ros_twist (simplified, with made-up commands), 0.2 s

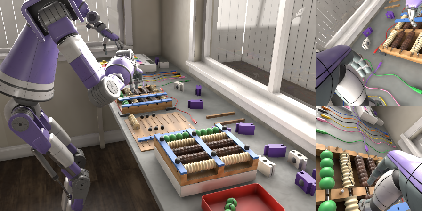R 392 43 81, 7 3 -100, 59 81 7, 21, tips 15 22 124, 15 72 126, 6 44 73, -10 40 66. L 350 358 196, 0 0 -100, -86 51 0, 61, tips 15 -9 124, 21 -85 125, 4 -85 125, -12 -85 122. Base. Camera 31 -1388 611, 30 87 -39, 95 -33 -1

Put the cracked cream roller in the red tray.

right_twist: {linear: {x: -0.012, y: 0.051, z: 0.000}, angular: {x: 0.06, y: -0.05, z: -0.71}}
right_gripper: {position: 0.021}
right_thumb: {thumb_x: 0.000, thumb_y: 0.000, thumb_z: 0.000}
right_index: {index_x: 0.000, index_y: 0.000, index_z: 0.000}
right_middle: {middle_x: 0.000, middle_y: 0.000, middle_z: 0.000}
right_ring: {ring_x: 0.000, ring_y: 0.000, ring_z: 0.000}
left_twist: {linear: {x: 0.000, y: 0.000, z: 0.000}, angular: {x: 0.00, y: 0.00, z: 0.00}}
left_gripper: {position: 0.061}
left_thumb: {thumb_x: 0.000, thumb_y: 0.000, thumb_z: 0.000}
left_index: {index_x: 0.000, index_y: 0.000, index_z: 0.000}
left_middle: {middle_x: 0.000, middle_y: 0.000, middle_z: 0.000}
left_ring: {ring_x: 0.000, ring_y: 0.000, ring_z: 0.000}
cmd_vel: {linear: {x: 0.000, y: 0.000}, angular: {z: 0.00}}
